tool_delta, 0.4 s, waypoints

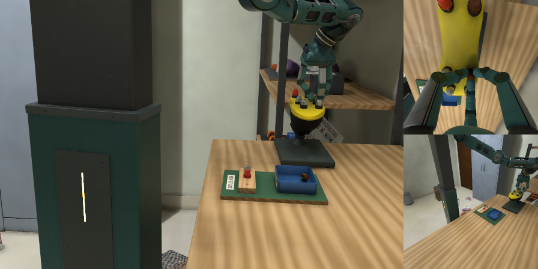R 335 200 1215, 4 100 2, 88 -3 -48, 12, tips 0 -14 152, 13 7 152, -13 7 151. Base. Camera 1207, 0 25 97, 100 -1 0

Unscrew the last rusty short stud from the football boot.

R500502500500500501503t500497500i502501500m499501500 B500500500
